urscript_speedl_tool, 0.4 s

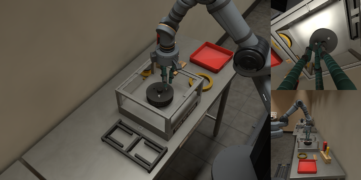R 85 918 931, 0 100 0, -35 0 -94, 22. Base. Camera 1087, -5 72 69, 100 7 0

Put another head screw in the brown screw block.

speedl(in_tool([-0.001, 0.007, 0.034, 0.00, 0.00, 0.00]), a=5)
rq_move(212)
set_base([0.000, 0.000, 0.000])
